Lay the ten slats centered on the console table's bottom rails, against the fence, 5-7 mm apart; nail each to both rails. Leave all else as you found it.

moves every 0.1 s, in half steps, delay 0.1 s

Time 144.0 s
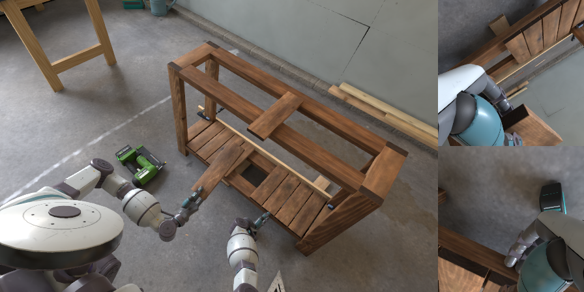C553 R589855392580500560501600499031t522532653i530583655m506583654e535765271 L491781395554444563463417458013t521460653i529426654m505426654e364769405

L538582544489500511500e519506496
L543578549491500507500e525506494
L547576553494502503500e531506493
L549574555496502504500e533506493
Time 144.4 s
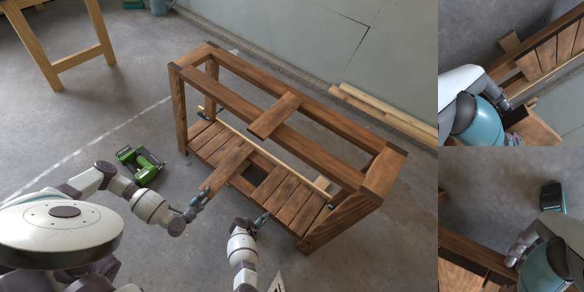C553 R589855392580500560501600499031t522532653i530583655m506583654e535765271 L500802406558455568471411466013t522460653i529426654m505426654e368771403

L549574555498502504500e537506492
L547574553496500504500e541508488
L547574553496500504500t502469488m501508497e546508487
L549574553495502506500
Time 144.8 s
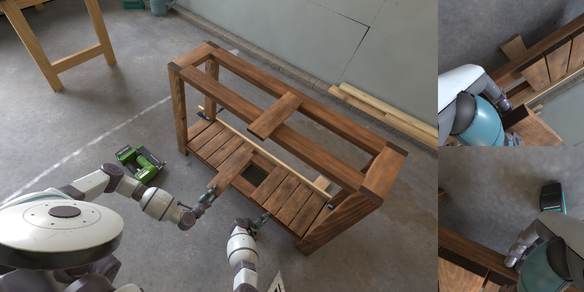C553 R589855392580500560501600499031t522532653i530583655m506583654e535765271 L510816416559458569472409468013t522460653i529426654m505426654e376773401

L549574555495502506500
L549572553496500504500
L547568553496500504500
L543562549
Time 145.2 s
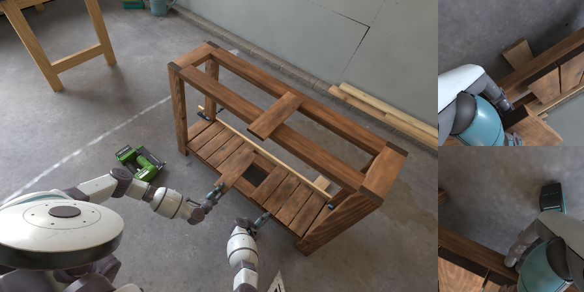C553 R589855392580500560501600499030t522532653i530583655m506583654e535765271 L520833428560462570475408471013t521460653i529426654m506426654e387775396

L538552542498502504500
L535544536496502504500e552498481
L533540535496500504500e554496481
L525530529498500504500
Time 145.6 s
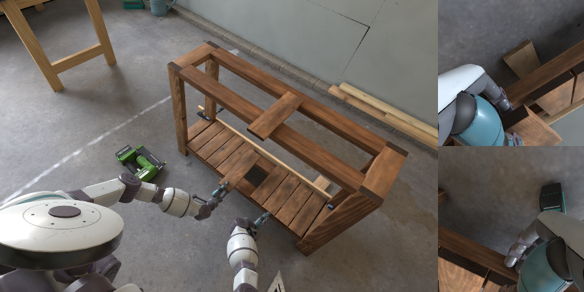C553 R589855392580500560501600499030t522532653i530583655m506583654e535765271 L528845438562465571477406474014t521460653i529426654m506426654e399777391

L513514513
hold
hold
Lt501468487
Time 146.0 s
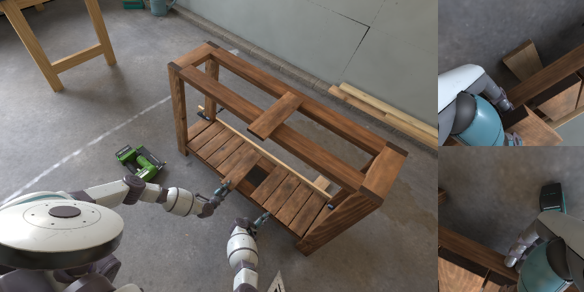C553 R589855392580500560501600499031t522532653i530583655m506584655e535765271 L532849442562467571479405475014t521460653i529426654m506426654e405776389

L498504500498500502500
L498510498493500507500
L496514498489500513500
L498514498486502515500
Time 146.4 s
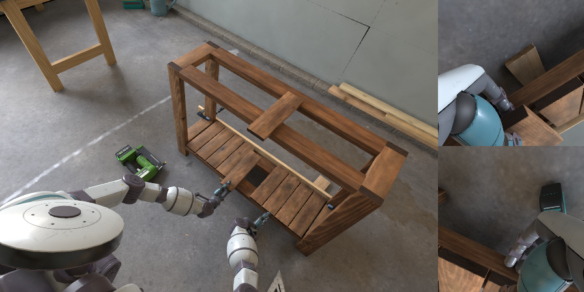C553 R589855392580500560501600499031t522532653i530583655m506583655e535765271 L531852441564473573483404480014t521460653i529426654m506426654e404776389

Rm499504501 L498514500491502511500
L500514500
L500512500
L500506500
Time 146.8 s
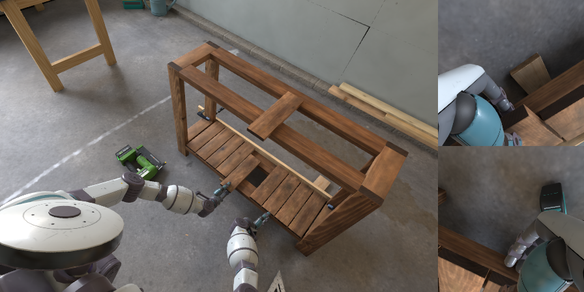C553 R589855392580500560501600499031t522532653i530583655m505584654e535765271 L531855441566482573490402486014t521460653i529426654m506426654e404775391

hold
Rm500503502
hold
L500500500500500500500t500484495i500508497m500505498
Lt499500500i500501500m500501500
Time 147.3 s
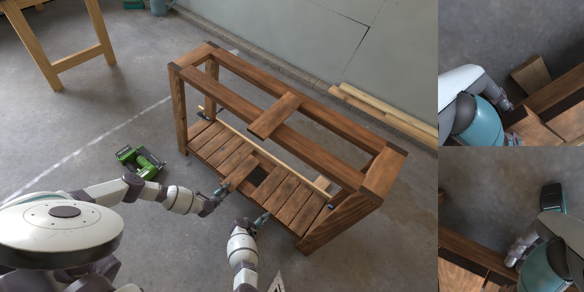C553 R589855392580500560501600499031t522532653i530583655m505584655e535765271 L531856441566482573489402486013t521460653i529426654m506426654e404775390

Rm500503501 Lt500501500i500499500m500499500
hold
Lt500500499i500499500m500499500
Li500499500m500499500
Rm500503501 Lt500504500i500495500m500495500
Lt500507500i500491500m500491500
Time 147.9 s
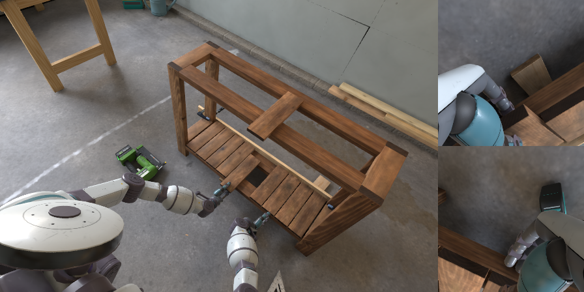C553 R589855392580500560501600499031t522532653i530583655m506584654e535765271 L531856441566482573489402486019t521462653i529424654m506424654e404775390

Lt501505500i500493500m500494500
Li501498500
hold
Lt500499500
hold
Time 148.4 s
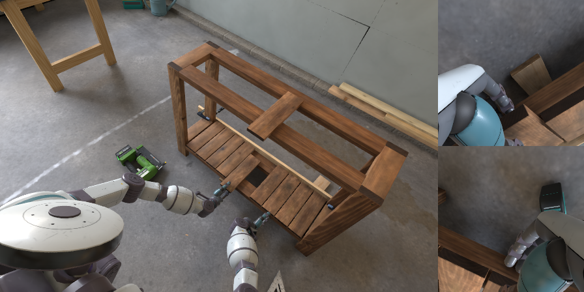C553 R589855392580500560501600499031t522532653i530583655m506584654e535766271 L531856441566482573489402486030t522467653i530417654m505416654e404775390

Rm500502502
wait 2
L489500489
Rm500503501 L471500467
L455500451
L448500442
